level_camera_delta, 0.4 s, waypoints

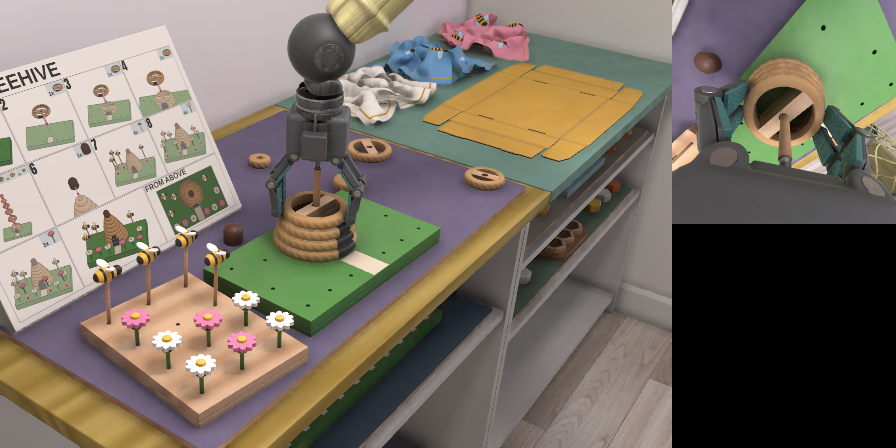R -2 564 1049, 0 100 0, 99 0 -13, 92. Camera 1414, 2 49 87, 100 -5 0

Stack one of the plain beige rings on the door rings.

R500502500500499500511
